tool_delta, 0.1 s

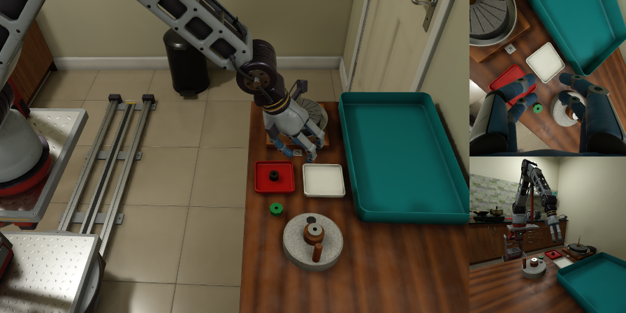R 121 661 602, 41 91 1, 72 -31 -62, 36, tips 18 -26 147, 18 26 147, -18 26 147, -18 -26 147. Camera 1624, -4 75 66, 100 5 0

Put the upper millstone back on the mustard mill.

R474529504508491486501t500500500i500500500m500500500r500500500
